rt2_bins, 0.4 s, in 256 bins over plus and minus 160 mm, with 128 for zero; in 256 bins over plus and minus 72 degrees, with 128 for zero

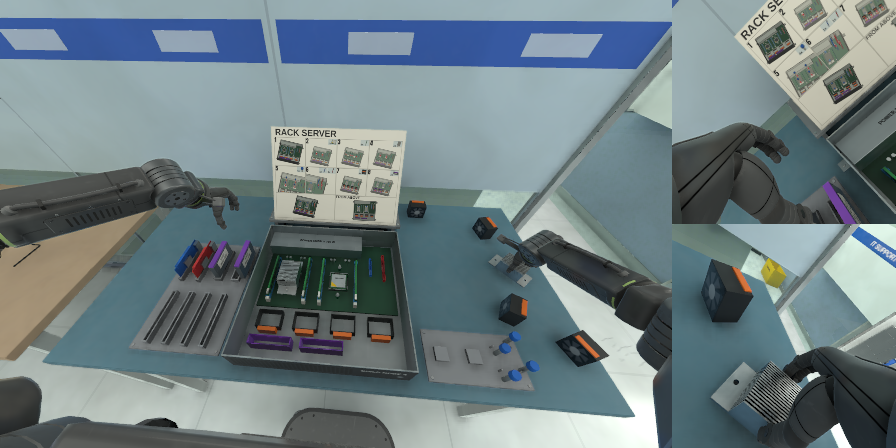R 584 -535 27, 0 0 -100, 64 -77 0, 50, tips 13 8 105, 20 71 106, 5 71 105, -9 34 48, -18 34 43. L 546 330 217, 0 0 -100, -100 -1 0, 58, tips 13 -4 105, 20 -75 105, 6 -74 105, -8 -34 56, -18 -33 50. Base. Camera 135 6 638, 69 6 -72, 8 -100 0

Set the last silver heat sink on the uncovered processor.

0 126 138 166 128 127 133 143 128 128 128 128 128 128 128 128 128 128 129 127 128 129 127 128 128 128 128 128 128 72 128 128 128 128 128 128 128 128 128 128 128 128 128 128 128 128 128 128
